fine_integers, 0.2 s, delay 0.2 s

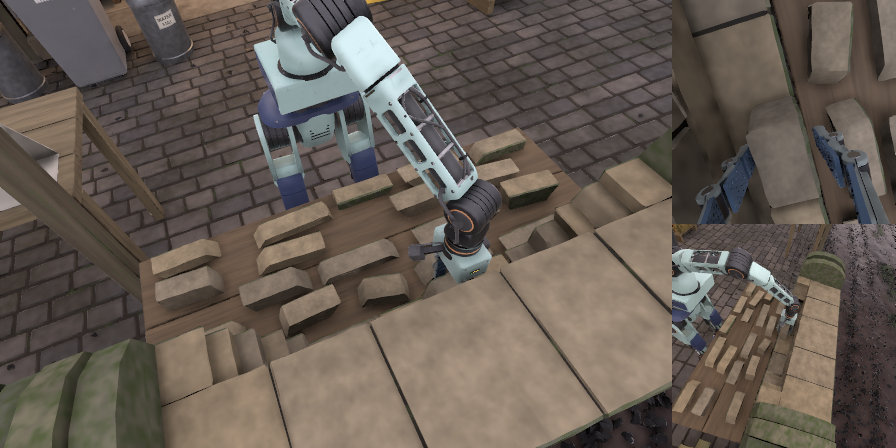R 630 86 136, 1 1 -100, -100 0 -1, 72. Base. Camera 918 -203 919, -57 13 -81, 36 93 -10
62987,8606,13559,-22075,22164,12,7160,0,0,0

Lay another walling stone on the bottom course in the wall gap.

62763,8217,16740,-22080,22154,-13,7160,10,-1,0
